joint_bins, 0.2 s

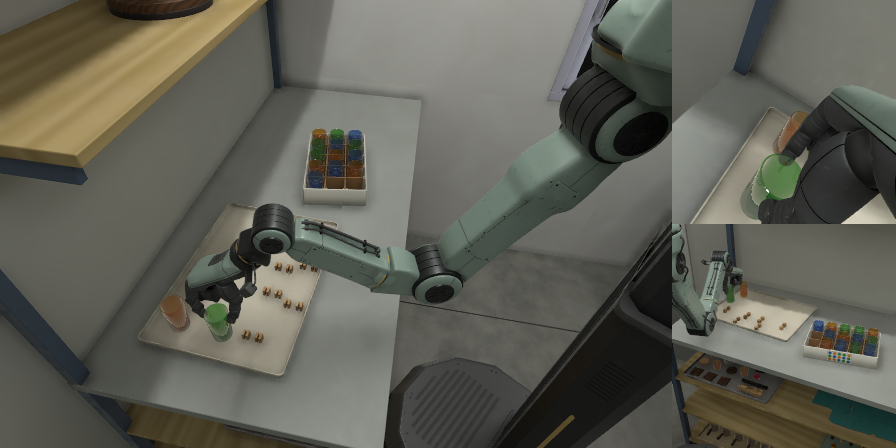R joints -48 25 97 -4 -83 18, 502 497 100, -6 13 -99, 85 53 2, 25, tips 19 25 148, 20 85 150, 8 53 83, -13 48 74. Torso joints 632. Base. Camera -2 673 817, 50 -52 -69, -72 -70 1

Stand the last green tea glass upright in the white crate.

135 131 146 128 107 127 23 128 128 128 128 128 128 128 128 125 128 129 127 128 128 128 128
